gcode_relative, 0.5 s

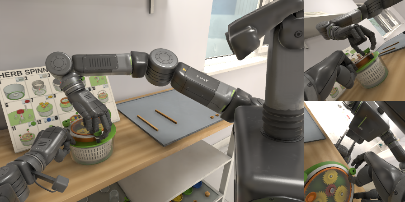R 511 -52 129, 0 0 -100, -99 16 0, 31, tips 15 24 125, 24 70 126, 6 70 125, -10 40 66, -22 39 59. L 578 -8 96, 15 -76 -64, -12 63 -77, 0, tips 21 -44 80, 17 -51 125, 6 -44 74, -10 -40 66, -22 -39 60. Base. Camera 182 385 467, 30 -86 -40, -94 -34 2

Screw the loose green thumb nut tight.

T1 G91 G1 X1.7 Y-1.8 Z1.3 A0.0 B0.1 C-0.5 S19.9
T1 M100 (thumb) -0.4 6.3 0.0
T1 M100 (index) 0.2 -6.6 0.0
T1 M100 (middle) 1.0 -4.9 0.0
T2 G91 G1 X0.2 Y-0.4 Z-0.1
